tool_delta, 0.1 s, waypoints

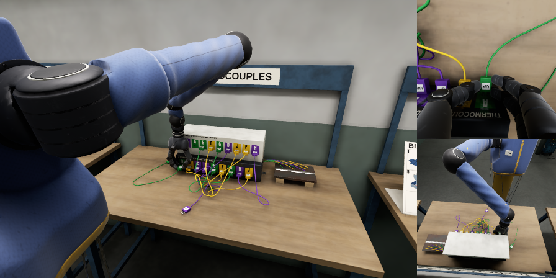R -165 612 1114, -1 100 4, -96 -2 29, 19, tips 0 -22 176, 15 19 178, -15 19 177. Base. Camera 667, -1 38 92, 100 2 0

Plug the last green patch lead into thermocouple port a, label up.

R495501501500499501486t500502499i500498499m500498499 B500500500
